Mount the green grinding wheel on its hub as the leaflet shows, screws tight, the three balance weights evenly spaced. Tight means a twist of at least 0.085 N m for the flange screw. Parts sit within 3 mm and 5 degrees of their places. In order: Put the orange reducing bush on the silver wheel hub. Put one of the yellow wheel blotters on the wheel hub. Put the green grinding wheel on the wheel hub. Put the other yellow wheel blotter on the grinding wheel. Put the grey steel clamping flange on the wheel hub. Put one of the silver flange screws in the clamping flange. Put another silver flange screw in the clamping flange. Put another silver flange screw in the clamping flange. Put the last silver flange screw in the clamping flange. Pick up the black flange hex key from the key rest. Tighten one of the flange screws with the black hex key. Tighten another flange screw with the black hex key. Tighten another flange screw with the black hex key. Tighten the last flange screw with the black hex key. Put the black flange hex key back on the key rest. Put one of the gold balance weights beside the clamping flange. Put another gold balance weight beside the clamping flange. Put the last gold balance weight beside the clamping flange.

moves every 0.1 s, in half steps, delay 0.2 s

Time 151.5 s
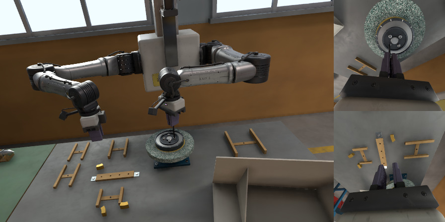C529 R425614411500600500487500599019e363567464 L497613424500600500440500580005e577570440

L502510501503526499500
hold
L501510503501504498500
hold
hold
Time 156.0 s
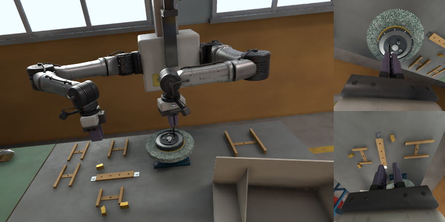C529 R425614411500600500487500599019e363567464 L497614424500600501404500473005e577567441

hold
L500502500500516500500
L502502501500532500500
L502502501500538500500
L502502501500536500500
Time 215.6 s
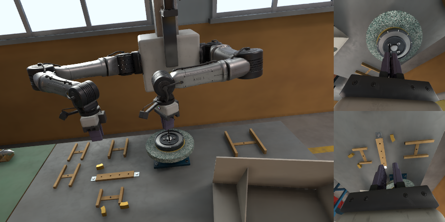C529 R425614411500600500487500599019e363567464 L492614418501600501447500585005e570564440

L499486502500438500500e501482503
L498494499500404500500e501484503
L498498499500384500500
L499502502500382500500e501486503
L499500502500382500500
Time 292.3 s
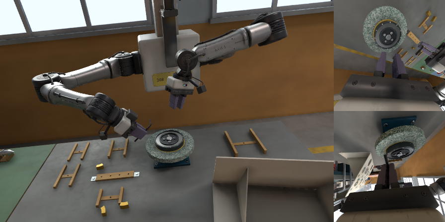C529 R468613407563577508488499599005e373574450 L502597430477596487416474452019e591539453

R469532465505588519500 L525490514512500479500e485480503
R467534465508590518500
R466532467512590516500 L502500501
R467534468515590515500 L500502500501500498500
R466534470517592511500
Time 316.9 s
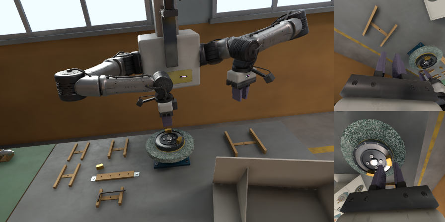C529 R491620435503600500493500600022e408566429 L561594429500600500413500451019e626543479

R408526477499490502500
R396528472499490502500
R395530471499490502500
R393530471499488502500
R395530471499488502500
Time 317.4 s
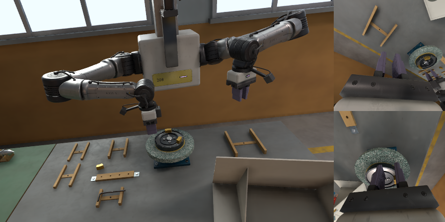C529 R471626430502600500486500599026e389570438 L561594429500600500413500451019e626543479

R395530471501490503500e429510566
R395530471501490503500e439510565
R394528469499488502500e443510567
R396530470499488502500e453510561
R397532471499490502500
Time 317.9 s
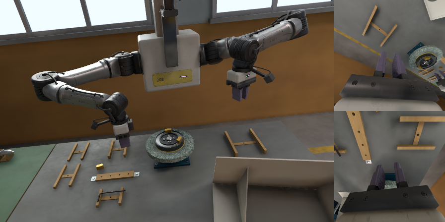C529 R440635421501600501475500597026e366575459 L561594429500600500413500451019e626543479

R404536475499490502500
R430540482499492502500
R460540489
R485528494500498500500
R496512498
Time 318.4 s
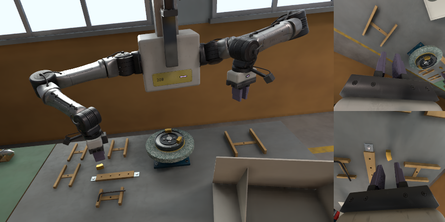C529 R417644415500600500467500594026e359579469 L561594429500600500413500451019e626542479

hold
hold
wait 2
R501500498
hold
hold
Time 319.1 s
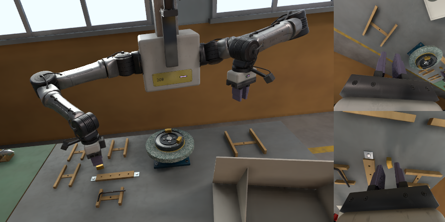C529 R416647414500600500466500594026e359579469 L561594429500600500413500451019e626542479

hold
R501516503
R501532503
R500534500
R500524500
R500518500
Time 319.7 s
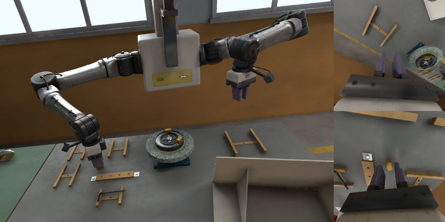C529 R416651415500600500466500594026e360581468 L561594429500600500413500451019e626542479

R500512500
R500506500
R500502500
R500500500500500500474
hold
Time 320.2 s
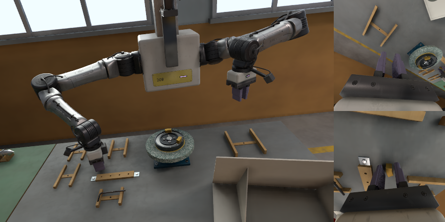C529 R416654415500600500466500594026e360581468 L561594429500600500413500451019e626542479

hold
hold
hold
hold
hold
hold
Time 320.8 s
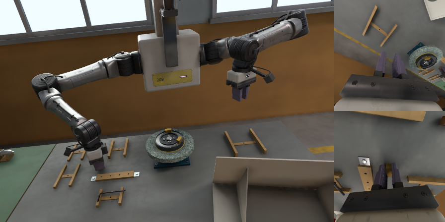C529 R416654415500600500466500594014e360581468 L561594429500600500413500451019e626542479

R500480500
R504460500500504500500
R525444500500518500500
R550438500500536500500e514478475
R579444502500550500500e527478455
R595456502500558500500e542484441
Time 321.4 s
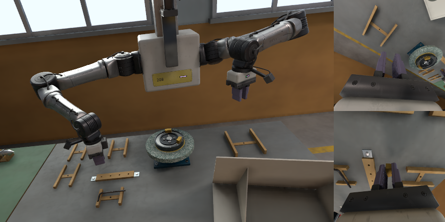C529 R421644415500600500479500598014e361578466 L561594429500600500413500451019e626542479

R603462504500560500500e550488434
R605464505500560500500e558486432
R605466503501560498500e562484434
R605466503501560498500e568482435
R605464505500562500500
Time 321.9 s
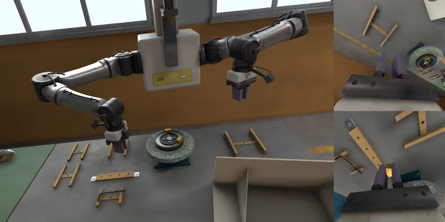C529 R445634416499600500527500596014e371575453 L561594429500600500413500451019e626542479

R605466505500562500500
R604470502501560498500
R598476504501556498500
R573494504500542500500
R545512502500526500500
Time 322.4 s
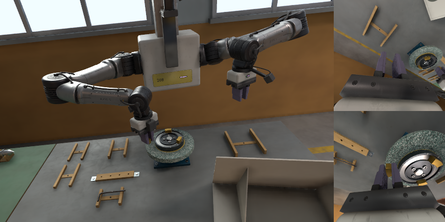C529 R473626417500600500574500567014e391571436 L561594429500600500413500451019e626543479

R519516499
R504508500
R500502500
hold
hold
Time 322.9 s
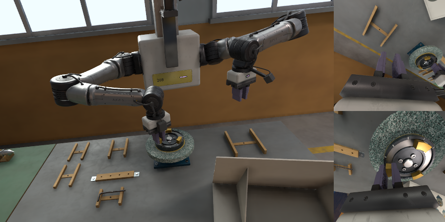C529 R481627417500600500584500554014e401571431 L561594429500600500413500451019e626543479

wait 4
R499504502500502500500e500496500
R499508502500504500500e500496500
R500510500
R500510500
R500508500
R500508500
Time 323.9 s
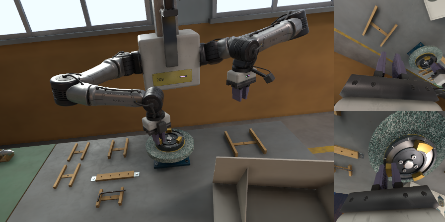C529 R481629417500600500585500553014e402571431 L561594429500600500413500451019e626542479

hold
hold
R500502500501500498510
R500502500501500498508
R500502500500500500500
hold
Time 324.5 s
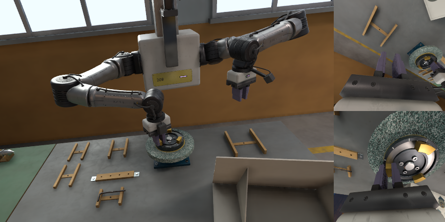C529 R481630417500600500585499553014e401572431 L561594429500600500413500451019e626542479

R500498500
R500482500
R499464502500500500540
R491444516500500500540
R485432535500500500540
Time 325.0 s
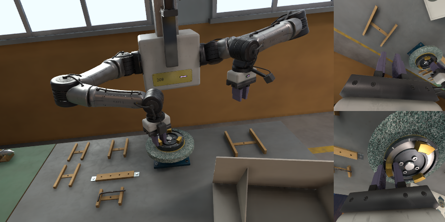C529 R481629417500600501585499553022e401572431 L561594429500600500413500451019e626542479

R477430554500500500540
R472436567500500500540
R469442572502500501539e468460526
R471448569
R477460554
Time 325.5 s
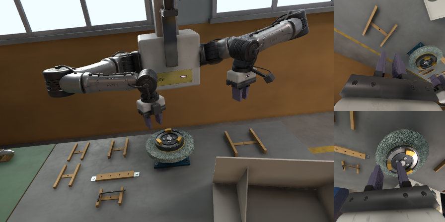C529 R477612428501600500585499553040e395563435 L561594429500600500413500451019e626542479

R486472538
R494484519500500500500
hold
R499500502
hold
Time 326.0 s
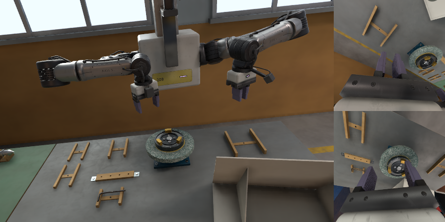C529 R472603440501600500585499553070e390557440 L561594429500600500413500451019e626542479

hold
hold
hold
hold
hold
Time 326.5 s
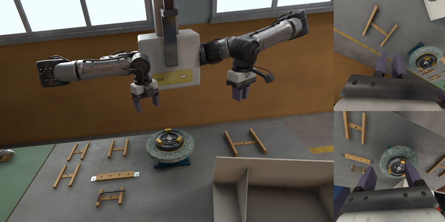C529 R472603440500600500585499553070e390557440 L561594429500600500413500451019e626542479

hold
hold
hold
hold
hold
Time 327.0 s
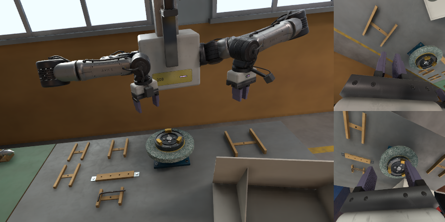C529 R472603440500600500585499553070e390557440 L561594429500600500413500451019e626542479

done
